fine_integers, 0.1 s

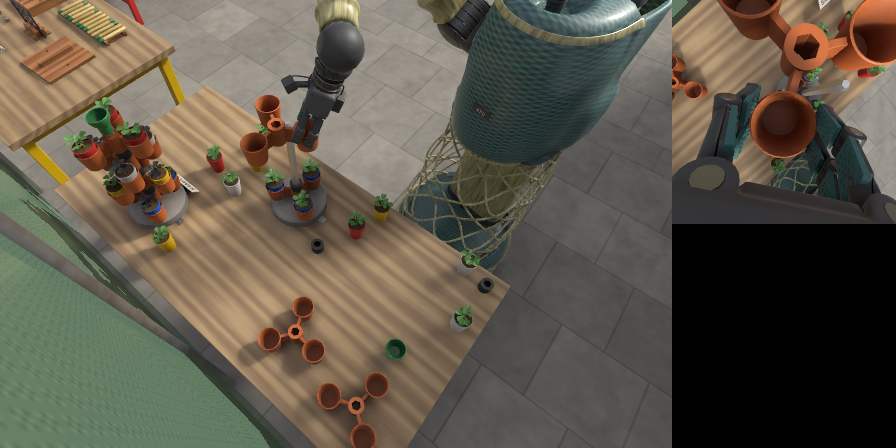R 709 -147 456, 23 -25 -94, -74 -67 -1, 58. Base. Camera 1062 402 1129, -32 -39 -86, -78 63 0
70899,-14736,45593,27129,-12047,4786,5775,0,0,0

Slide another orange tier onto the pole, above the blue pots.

70432,-15047,45601,27117,-12019,4829,4806,5,0,1
